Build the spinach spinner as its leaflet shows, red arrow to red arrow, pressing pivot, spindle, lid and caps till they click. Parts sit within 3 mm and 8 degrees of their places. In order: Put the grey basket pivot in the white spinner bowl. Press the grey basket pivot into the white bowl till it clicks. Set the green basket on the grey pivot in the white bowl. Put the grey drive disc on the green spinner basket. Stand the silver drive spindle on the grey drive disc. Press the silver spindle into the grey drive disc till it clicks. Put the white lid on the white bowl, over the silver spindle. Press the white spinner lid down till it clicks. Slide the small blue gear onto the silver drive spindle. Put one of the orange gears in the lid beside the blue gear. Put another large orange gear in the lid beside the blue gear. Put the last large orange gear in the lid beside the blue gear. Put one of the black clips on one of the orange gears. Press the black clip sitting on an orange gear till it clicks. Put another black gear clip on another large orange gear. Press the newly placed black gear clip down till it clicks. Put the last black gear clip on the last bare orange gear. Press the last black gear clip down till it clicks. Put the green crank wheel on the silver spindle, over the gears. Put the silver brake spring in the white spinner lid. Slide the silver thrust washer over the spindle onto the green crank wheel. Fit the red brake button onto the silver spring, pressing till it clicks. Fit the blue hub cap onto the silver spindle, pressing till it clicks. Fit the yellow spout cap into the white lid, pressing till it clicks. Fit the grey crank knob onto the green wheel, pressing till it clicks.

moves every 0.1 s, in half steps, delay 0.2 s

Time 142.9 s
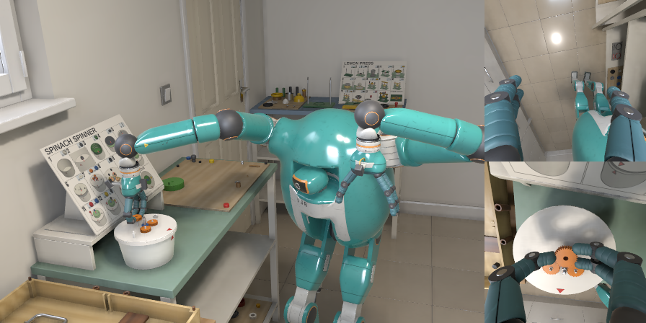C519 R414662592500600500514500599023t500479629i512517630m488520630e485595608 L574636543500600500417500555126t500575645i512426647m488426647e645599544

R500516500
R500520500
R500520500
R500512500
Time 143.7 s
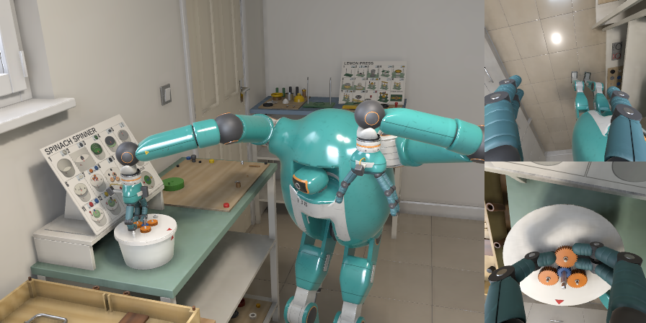C519 R414668592500600500513500599023t500479629i512517630m488520630e485598607 L574636544500600500417500555126t500575645i512426647m488426647e645599544

Rt500500501i500499500m500499500
Rt500498500i500502500m500502500
Rt500497500i500503500m500503500
Ri500503500m500503500
hold
Rt500499500i500502500
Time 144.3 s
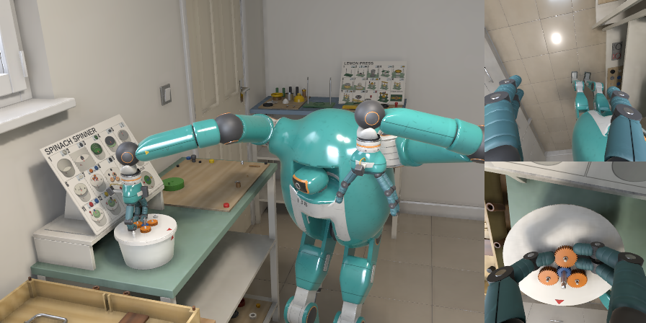C519 R414668592500600500513500599025t500477629i512518630m488521630e485598607 L574636544500600500417500555126t500575645i512426647m488426647e645599544

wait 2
Rm500502501
hold
Rt500501500
hold
R500490504m500502501
R501472513500502500500
R504458535500508500500t500505500i500496500m500496500
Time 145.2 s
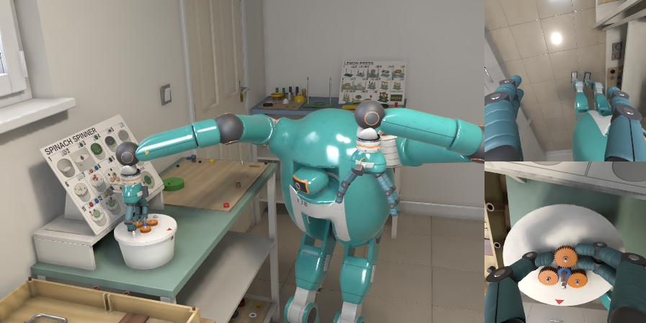C519 R414668592500600500513500599029t500476629i512521630m488523630e485598607 L574636543500600500417500555126t500575645i512426647m488426647e645599544

R510456566500512500500t500501500m500495500
R514462587499514502500m500495500
R516470599500516500500t500499500i500500501m500500499
R519478602500516500500t500503499i500499500m500499499
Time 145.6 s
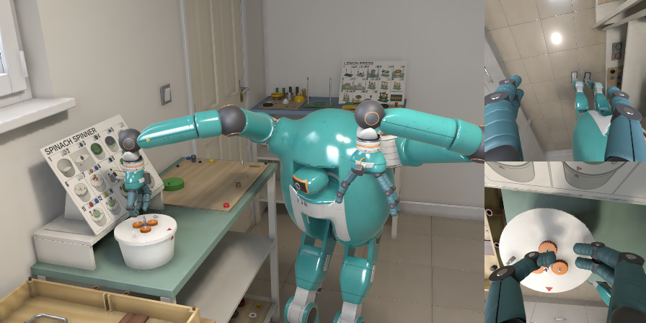C519 R415659602500600499520501598024t500478629i512518630m488520631e488592609 L574636543500600500417500555126t500575645i512426647m488426647e645599544

R518482604500516500500t500503500i500499500m500497500e508462517
R518484604502516501500t500501500m500499501e503464519
R520486605502516501500t500502499i500497499m500497500
R520490605503516499500t500501500i500499500m500499500
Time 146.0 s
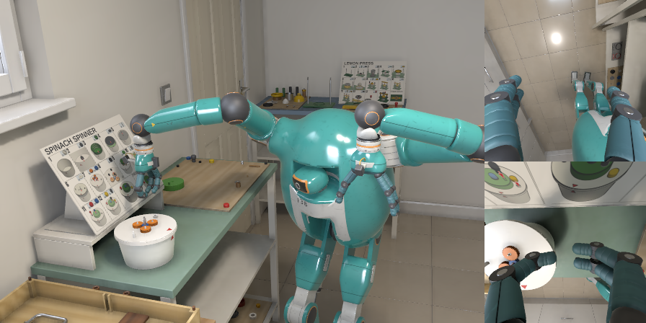C519 R419654625499600498532502595021t500480629i512517630m488518630e491584611 L574636543500600500417500555126t500575645i512426647m488426647e645599544

R520488605500518500500t500502499i500498499m500498499
R521492605500516500500t500500501i500501500m500499500
R521494605502516501500t500501501
R520496605502516501500i500501501m500500501
